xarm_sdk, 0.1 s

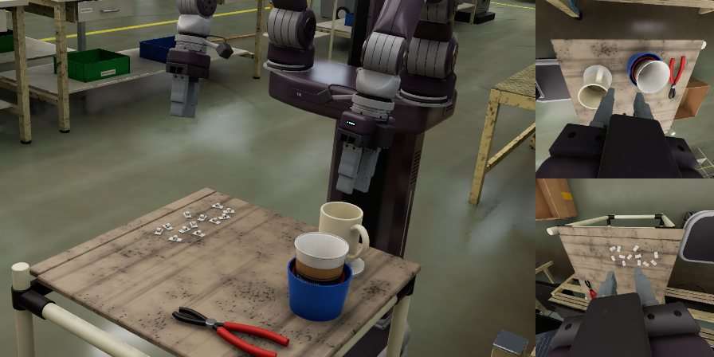R 523 -149 988, 28 11 -95, -94 -15 -29, 34. L 568 276 966, 18 -2 -98, 97 -18 18, 36. Camera 1551 731 1407, -78 -50 -38, -56 82 8
right.set_servo_cartesian([522.6, -148.6, 987.5, -163.0, 3.4, -79.9])
right.set_gripper_position(308)
left.set_servo_cartesian([567.7, 275.5, 965.8, 169.4, -0.6, 79.6])
left.set_gripper_position(328)

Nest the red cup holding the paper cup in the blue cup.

right.set_servo_cartesian([522.4, -148.7, 987.6, -163.0, 3.4, -79.9])
left.set_servo_cartesian([548.1, 271.4, 975.9, 169.8, -0.4, 79.6])
